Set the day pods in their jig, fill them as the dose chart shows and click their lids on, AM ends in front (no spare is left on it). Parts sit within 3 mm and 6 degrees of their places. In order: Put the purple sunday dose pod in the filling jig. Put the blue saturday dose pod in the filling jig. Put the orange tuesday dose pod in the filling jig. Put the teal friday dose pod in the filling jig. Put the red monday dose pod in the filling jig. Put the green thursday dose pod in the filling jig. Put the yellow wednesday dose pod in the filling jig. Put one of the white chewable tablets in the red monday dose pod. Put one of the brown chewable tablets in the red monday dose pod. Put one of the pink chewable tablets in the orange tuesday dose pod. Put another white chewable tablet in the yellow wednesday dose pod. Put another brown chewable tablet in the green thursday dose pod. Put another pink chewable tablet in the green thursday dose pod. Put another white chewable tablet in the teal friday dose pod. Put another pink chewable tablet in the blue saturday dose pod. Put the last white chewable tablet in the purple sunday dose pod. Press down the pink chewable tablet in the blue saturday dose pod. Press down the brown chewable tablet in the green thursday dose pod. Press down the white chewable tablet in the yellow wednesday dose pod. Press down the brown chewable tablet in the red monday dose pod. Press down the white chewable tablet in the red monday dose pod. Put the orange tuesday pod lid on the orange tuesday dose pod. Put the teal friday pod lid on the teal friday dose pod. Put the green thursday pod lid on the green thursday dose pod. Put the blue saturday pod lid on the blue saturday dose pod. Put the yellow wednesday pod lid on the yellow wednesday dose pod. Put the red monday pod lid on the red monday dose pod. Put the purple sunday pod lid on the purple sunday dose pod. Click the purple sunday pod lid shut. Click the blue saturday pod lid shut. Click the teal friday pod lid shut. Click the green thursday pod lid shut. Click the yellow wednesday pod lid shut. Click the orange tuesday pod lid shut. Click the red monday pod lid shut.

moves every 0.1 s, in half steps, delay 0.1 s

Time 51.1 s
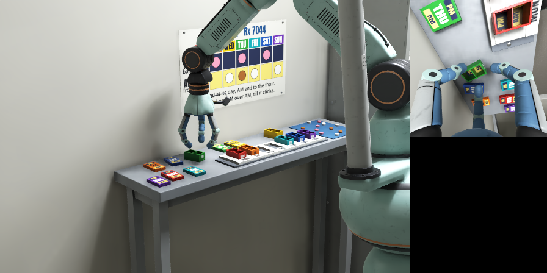C516 R494627677500600500490500400051t500467646i529517646m471517646e554510648

hold
hold
R500500500
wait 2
R498506500500500502500
R496514502
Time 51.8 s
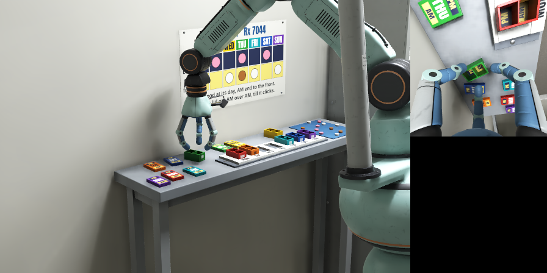C516 R493628677500600500490500400051t500467646i529517646m471517646e553511648

R498522502
R500528500
R500526500
R500518500
R500508500
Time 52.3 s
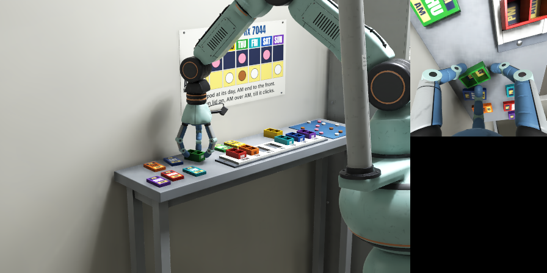C516 R493634678500600500490500400051t500467646i529517646m471517646e551514649

hold
Rt500505500i496498500m504498500
hold
hold
Rt500505500i496498500m504498500
Ri496498500m504498500
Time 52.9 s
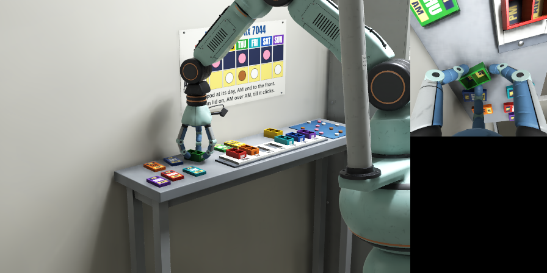C516 R493635678500600500490500400042t500471646i525515646m474515646e550514649

Rt500504500i496498500m504498500
Rt500505500i496498500m504498500
Rt500499500i499499500m499500500
Rt500504498i495497498m505496498
Rt500508496i490494495m510493495
R500498500t500512496i487492494m515491494
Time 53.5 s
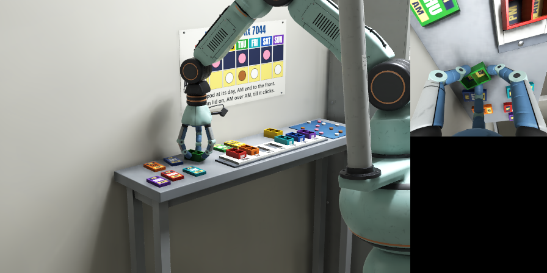C516 R493634678500600500490500400035t500475646i521513646m477513647e551514649

R500486500m514492494
R500472500
R504458502t500510496i489494495
R514450505t500506497i493496497m508494496
R531464510500504500500
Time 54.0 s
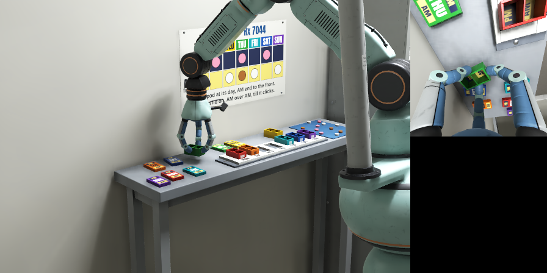C516 R493628678500600500490500400033t500476646i520512645m479513646e554509648

R549482517500506500500
R571496525500508500500m508494497
R586500530500510500500
R594500532500512500500
R598500533500512498500t500508497m509493496
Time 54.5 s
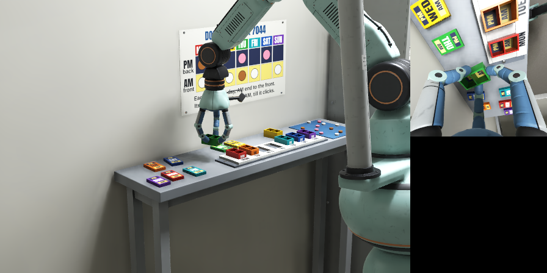C516 R511624684499600500483500401033t500475646i520512645m478513646e565501649

R600500535500514498500i492496497m510493496
R598498535500512498500t500509497i491495496m510492495
R596498532500512498500t500510497i490495496m512491495
R596500532500512498500t500510496i489494495m512491494
R586500530500510500500
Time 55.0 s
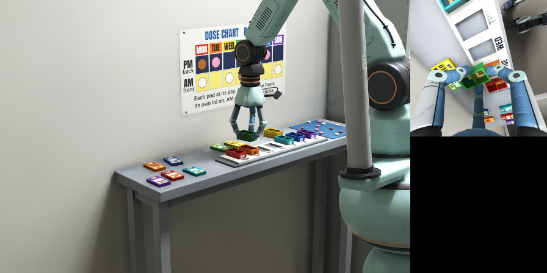C516 R538624692499600500471500404033t500476646i520512645m478513646e578495652

R575504525500510500500t500510496i490494496
R555512518500508498500
R535520512
R516522507
R504518502
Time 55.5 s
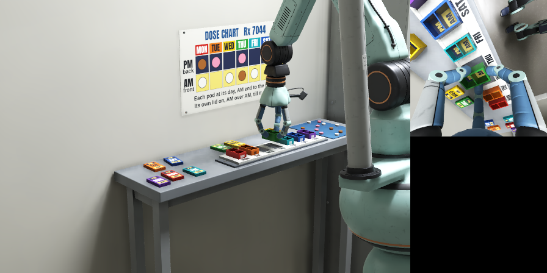C516 R553627697499600500465500406032t500476646i520512645m478513646e582495655

R500512500
hold
hold
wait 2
R500502500
R500506500
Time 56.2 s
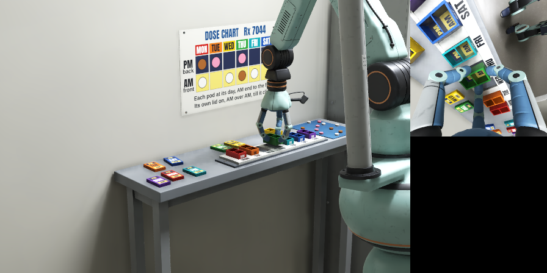C516 R553629698500600500465500406032t500476646i520512645m478513646e582496656

R500510500500502500500
R500514500
R500512500
R500510500
hold
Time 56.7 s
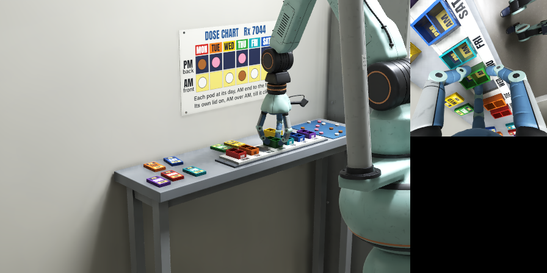C516 R553632698500600500465500406032t500476646i520512645m478513646e580497658

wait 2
Rt500505498i495497498m506495497
Rt500499500i499500500m501500500
Rt500498500i502501500m498501500
Rt500498500i503501500m498501500
Ri502501500
Rt500499500
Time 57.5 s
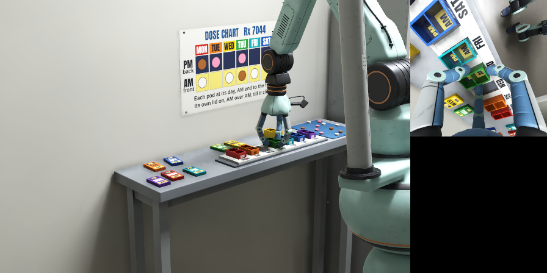C516 R553632698500600500465500406037t500473646i522513646m476514646e580498658

R500492500
R500476500i501501500
R501468510500498500500t500495500i506503500m496502500
R502466526t500494500
R505476548500496500500i505503500
